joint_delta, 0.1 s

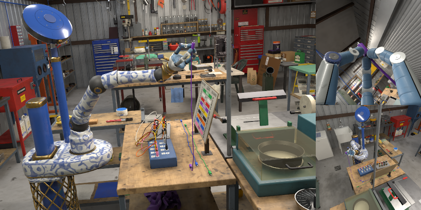R joints -130 -38 -124 67 -161 57 -65, 686 -344 1550, 54 -65 53, 34 -41 -85, 8, tips 0 -18 147, 9 1 143, -9 1 143. Torso joints 580. Base. Camera 471 -1662 1685, 3 96 -27, 100 -6 -7

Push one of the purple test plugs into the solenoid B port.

R485513493516506524521501t500501499i483496489m518496489
